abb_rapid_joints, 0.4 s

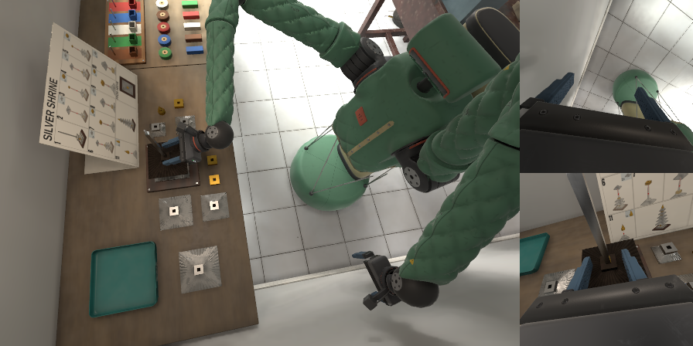R joints 113 37 -113 111 -140 76 99, 889 -142 120, 86 -20 -47, -22 -97 0, 54. L joints 167 -11 141 137 26 43 123, 440 455 130, 0 0 -100, 0 -100 0, 110. Torso joints 380. Base. Camera 772 230 880, -19 -25 -95, -92 38 9
T_ROB_R: MoveAbsJ [113.4,36.9,-112.9,111.2,-140.1,76.4,98.9], vmax, fine, tool0;
T_ROB_R: g_MoveTo 53.6;
T_ROB_L: MoveAbsJ [167.0,-11.5,140.5,136.8,25.7,42.8,122.9], vmax, fine, tool0;
T_ROB_L: g_MoveTo 110.0;
Set_torso [379.5];
Set_base [0.0,0.0,0.0];

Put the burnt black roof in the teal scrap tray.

T_ROB_R: MoveAbsJ [112.3,36.9,-113.1,110.5,-141.3,75.7,99.1], vmax, fine, tool0;
